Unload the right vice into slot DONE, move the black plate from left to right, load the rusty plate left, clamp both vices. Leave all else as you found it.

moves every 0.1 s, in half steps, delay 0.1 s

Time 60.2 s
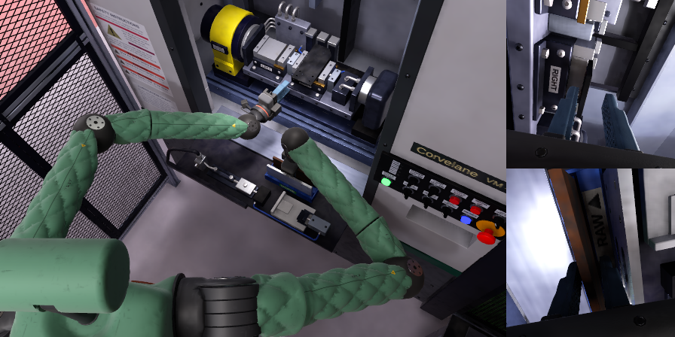C562 R505854429499600500446499416022e572810322 L501818498564500576500400500028e360759417

hold
hold
hold
hold
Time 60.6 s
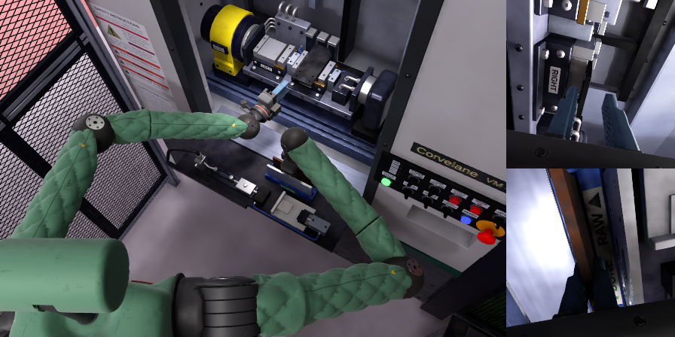C562 R505854429500600500446500416008e572810322 L501818498564500576500400500028e359759417

hold
R497482497 L493494490501502499505
R497464497 L490492482501506499500
R499438499 L482488471500508500500
R499416499500498500500 L477482462500512500500e474490504
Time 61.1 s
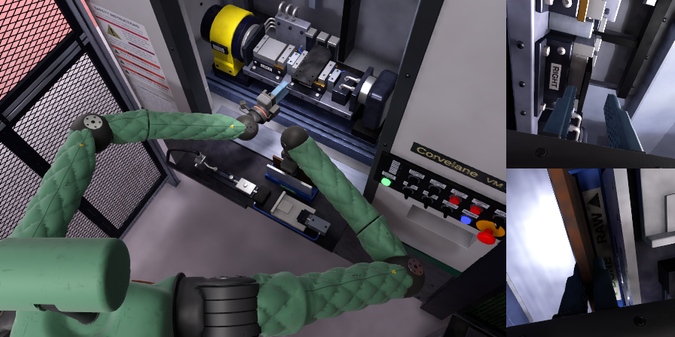C562 R505850428500600500446500416008e572809322 L500817496566500575500400500033e357759417

R497404503506494497500e509472525 L470478449500516500500e463488506
R497404508514492495500e512470519 L466478441500518500500e453490504
R496416514525488491500e513474512 L464478436501520499500e449492500
R496438517529486490500e511480503 L465480437501520499500
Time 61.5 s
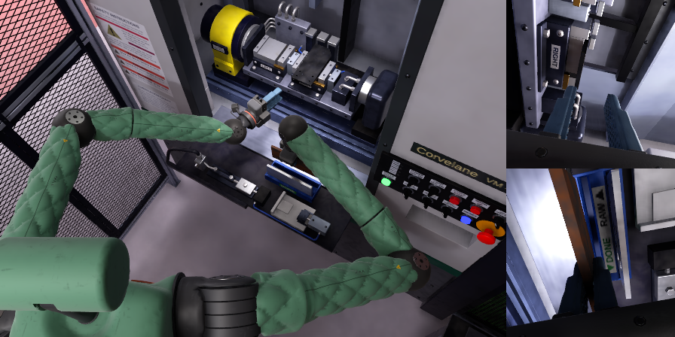C562 R505832430502600507450507414008e575803325 L494814486574500567500400500033e346754418

R496452520530484489500e511484498 L464480436500520500500
R498458518530484489500e512484492 L464478436500520500500
R495468518532482490500e511488488 L464478436500520500500
R496470520533482489500e511490485 L464478436500520500500
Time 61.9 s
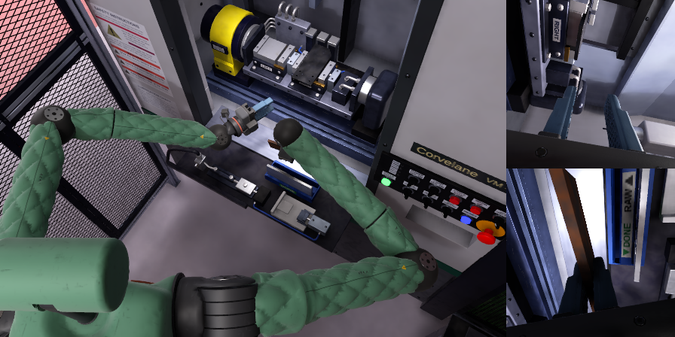C562 R504824434507595529462530413008e578798323 L487810473583500556500400500033e333749419

R496474520533484489500e511492482 L464478436501520499500
R495474518533484489500e510492481 L463478434501522499500
R495474518533484492500e510492478 L463478434500522500500
R495474518533484492500e511492477 L464478439500520500500
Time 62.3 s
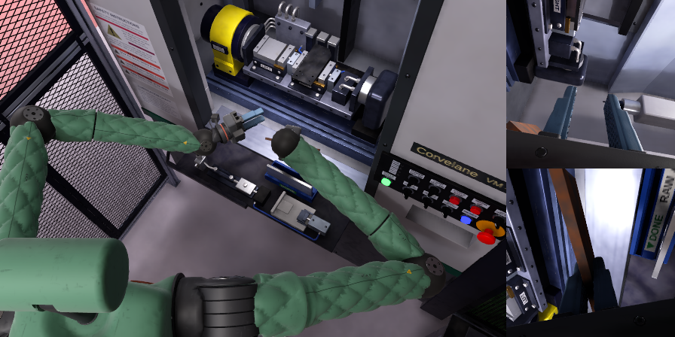C562 R504820439509585552475552418008e581795319 L479806460590500544500400500033e321747417

R496474520534484493500e511492474 L468482443500518500500
R495474518534484496500e509494474 L474484453501514499500
R495472518534484496500e507498472 L482488465501510499500
R495472518536484495500e506500473 L487492477500506500500
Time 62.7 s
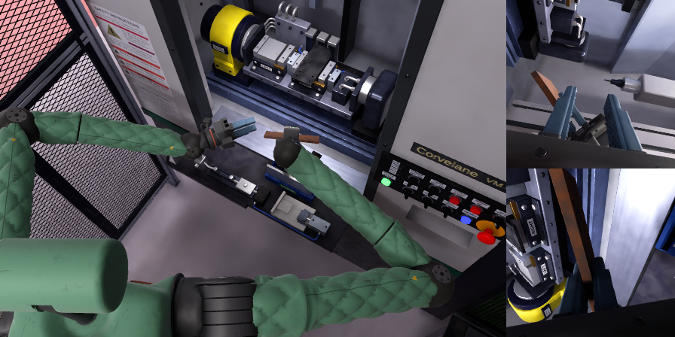C562 R503816444504570571486571431008e584792313 L473803449594500533500400500033e310745416

R495474518537484496500e504502472 L494492487500504500500
R495474518536484498500
R496474517534484499500
R495474518534482499500
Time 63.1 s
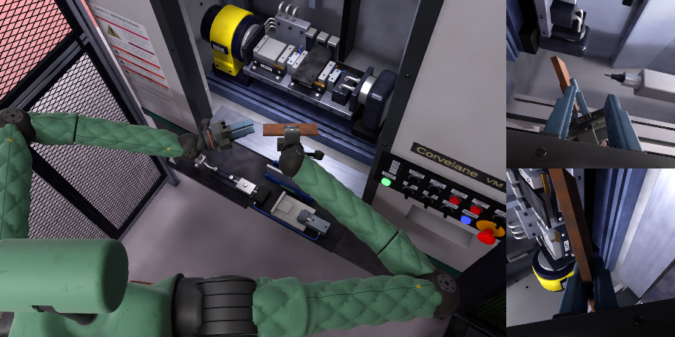C562 R502812449496550587495587450008e586791306 L472802447595500531500400500033e308745415

R493474517535482501500e479548471
R493474517535484501500e465574464
R496476514535486501500e461576468
R496472514534484502500e462566475 L500496497
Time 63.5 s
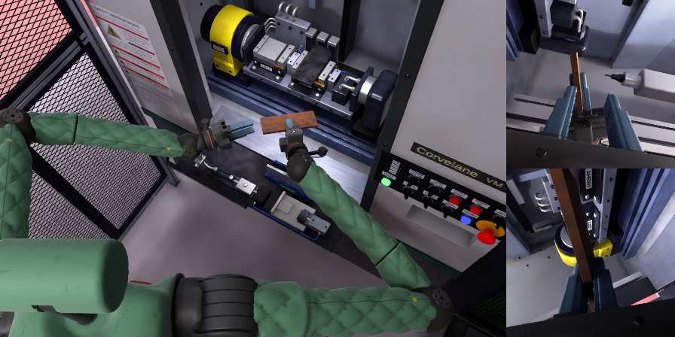C562 R501807453485528595500596472008e583799299 L472802448595500531500400500033e308745415

R496476514534484502500e461564481 L508498500
R496476514532486503500e461562489 L520496504
R498482510524490503500 L539498511
R498486504515492502500 L553496514
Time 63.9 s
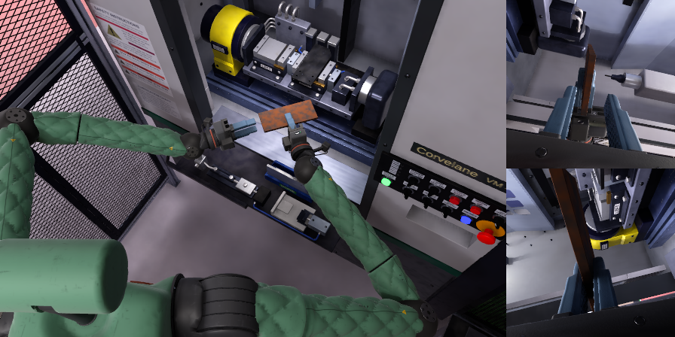C562 R500803457473506596501600494008e576811293 L475803448595500531500400500033e310745415

R497490500510496502500 L554496516e560518510
L546496512e553514509
R497492497 L534494508e539514505
L522496504e530514503
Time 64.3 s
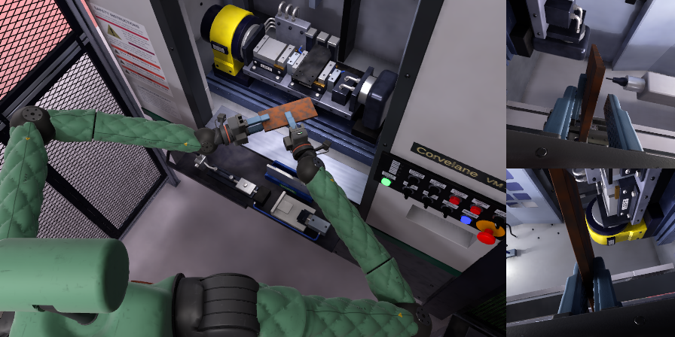C562 R500803457471501596500600499008e573815292 L487803452595500531500400500033e320747417

R497490497503500500500 L510494502e524508503
hold
hold
L499496496500500500467
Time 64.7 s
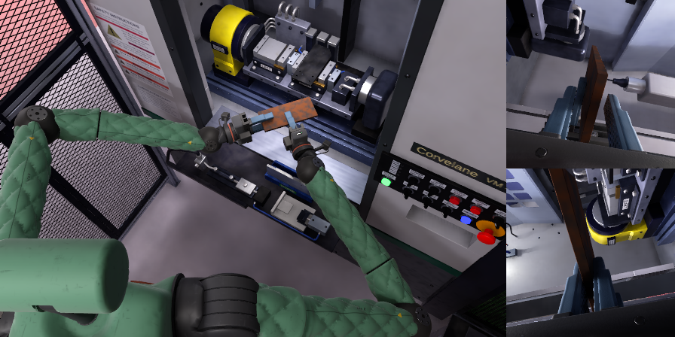C562 R500803457471501596500600499008e573816292 L489803453595500531500400500033e324747418

hold
hold
hold
hold
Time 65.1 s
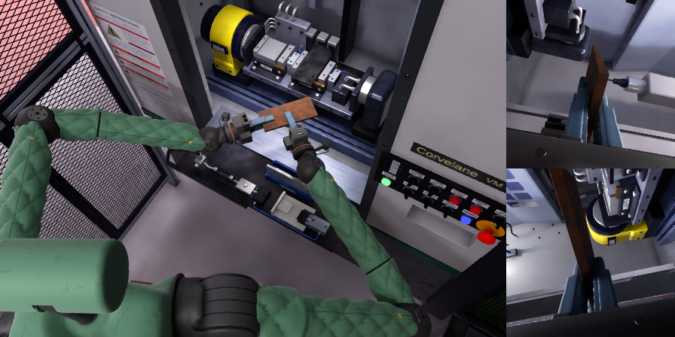C562 R500803457471500596500600500008e573816292 L489803453595500531500400500008e324747418

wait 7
R499494496500500500525
hold
R497494497
hold
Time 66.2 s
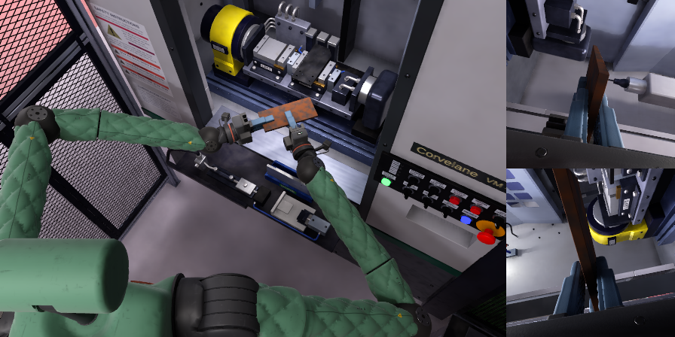C562 R500802457471500596500600500025e573816292 L489804453595501531501400501008e324747418

hold
hold
R501498489 L497490503
R506498471 L496490517503496495500
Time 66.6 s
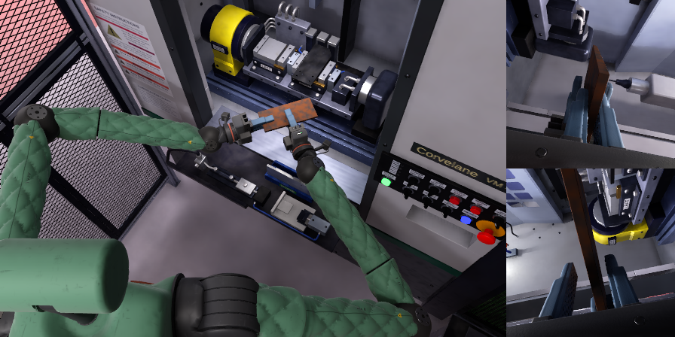C562 R500802457471500596500600500033e573816292 L489803453595502531502400501008e324746418

R514496447501502501500 L495492537502490496500
R524494425504504504500 L496492555502484496500e523518501
R531494408506506513500e458542396 L495492572503480495500e531514502
R541494399510508520500e425568374 L494494586503476495500e537518502
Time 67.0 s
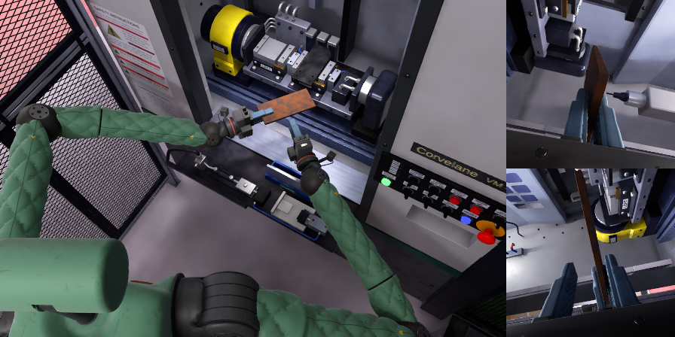C562 R504802445473498596497600501033e572817280 L488804463592502540502400501008e326746418

R547494396514512528500e397582370 L495498593502476496500e540524502
R554494393515516532500 L492500602503474495500e544530501
R555494397515516532489 L492500596503476495500e547530501
R561494397517516533500 L490502597503476495500e551530500
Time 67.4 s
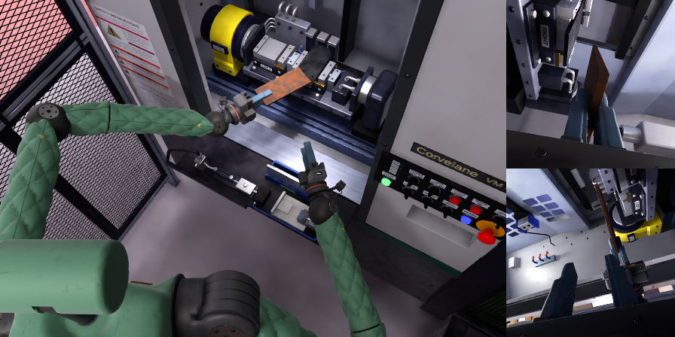C562 R515801423483485597478597511033e553830251 L487805483583502556502400501008e332746419

R564494397517518533500 L492502599502474496500e555528499
R567494397517518533500 L492502599504474496500e560536498
R568494402517518533500 L492502596504476496500e560536495
R572494403517520533500 L491502594504476496500e564538494
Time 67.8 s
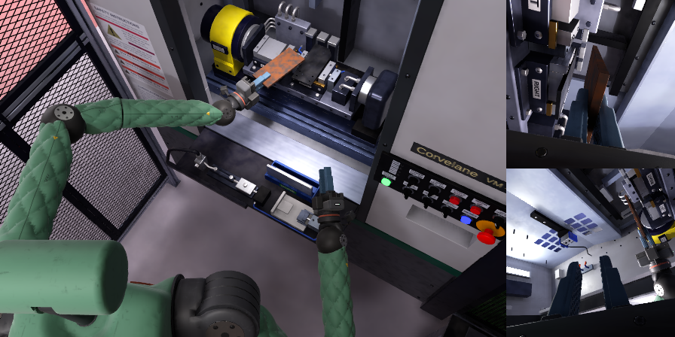C562 R528801402499473596458587524022e525839227 L486808505571502570501400501008e342748419

R575494406517520533500 L491500594504474496500e573538491
R579496408515520535500 L489504593504474496500e579546489
R583494413514520533500e408516478 L491504583504478496500e576546486
R585496416515522532500e416518490 L492512560504484496500
